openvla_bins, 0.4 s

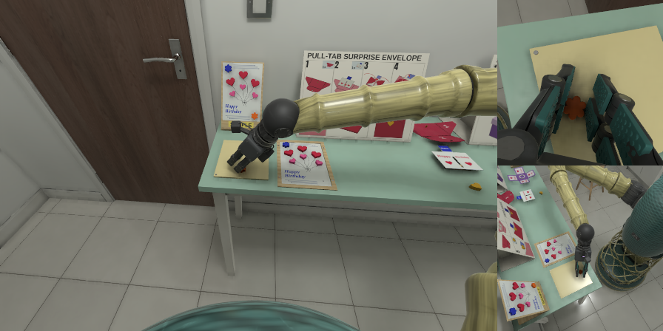R -30 -13 654, -45 40 80, 57 -56 60, 25. Camera 475, 0 -73 -68

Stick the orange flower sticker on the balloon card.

148 117 113 128 129 129 45
